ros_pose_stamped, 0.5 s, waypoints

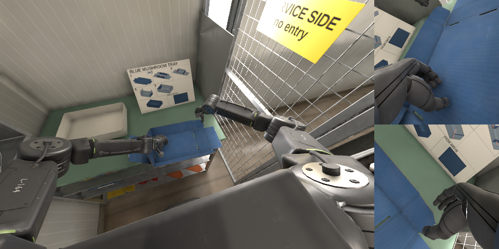R 562 -240 88, -13 -2 -99, 98 14 -14, 43, tips 13 12 105, 18 67 106, 3 67 105, -11 68 102, -23 68 92. L 480 15 15, -1 1 -100, -74 67 1, 28, tips 13 -19 105, 18 -59 105, 4 -59 105, -11 -61 102, -23 -63 92. Base. Camera 121 -22 701, 56 -17 -81, -29 -96 0
right_pose: {position: {x: 0.5616, y: -0.2398, z: 0.0879}, orientation: {x: -0.655, y: -0.753, z: 0.051, w: 0.045}}
right_gripper: {position: 0.0429}
right_thumb: {thumb_x: 0.0129, thumb_y: 0.0115, thumb_z: 0.1046}
right_index: {index_x: 0.0176, index_y: 0.0673, index_z: 0.1055}
right_middle: {middle_x: 0.0032, middle_y: 0.0668, middle_z: 0.1051}
right_ring: {ring_x: -0.0105, ring_y: 0.0678, ring_z: 0.1020}
right_little: {little_x: -0.0227, little_y: 0.0685, little_z: 0.0919}
left_pose: {position: {x: 0.4799, y: 0.0152, z: 0.0151}, orientation: {x: 0.405, y: -0.914, z: -0.005, w: 0.003}}
left_gripper: {position: 0.0279}
left_thumb: {thumb_x: 0.0130, thumb_y: -0.0188, thumb_z: 0.1048}
left_index: {index_x: 0.0176, index_y: -0.0589, index_z: 0.1052}
left_middle: {middle_x: 0.0036, middle_y: -0.0595, middle_z: 0.1052}
left_ring: {ring_x: -0.0106, ring_y: -0.0611, ring_z: 0.1020}
left_little: {little_x: -0.0231, little_y: -0.0630, little_z: 0.0916}
base: {forward: 0.0000, left: 0.0000, turn_left: 0.000}

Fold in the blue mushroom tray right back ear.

right_pose: {position: {x: 0.5252, y: -0.2489, z: 0.0554}, orientation: {x: -0.660, y: -0.748, z: 0.050, w: 0.043}}
right_gripper: {position: 0.0288}
right_thumb: {thumb_x: 0.0129, thumb_y: 0.0192, thumb_z: 0.1041}
right_index: {index_x: 0.0176, index_y: 0.0608, index_z: 0.1055}
right_middle: {middle_x: 0.0032, middle_y: 0.0608, middle_z: 0.1051}
right_ring: {ring_x: -0.0105, ring_y: 0.0612, ring_z: 0.1020}
right_little: {little_x: -0.0227, little_y: 0.0632, little_z: 0.0919}
left_pose: {position: {x: 0.4781, y: 0.0173, z: 0.0059}, orientation: {x: 0.404, y: -0.915, z: -0.012, w: 0.006}}
left_gripper: {position: 0.0343}
left_thumb: {thumb_x: 0.0127, thumb_y: -0.0174, thumb_z: 0.1050}
left_index: {index_x: 0.0186, index_y: -0.0634, index_z: 0.1062}
left_middle: {middle_x: 0.0037, middle_y: -0.0629, middle_z: 0.1064}
left_little: {little_x: -0.0231, little_y: -0.0629, little_z: 0.0916}
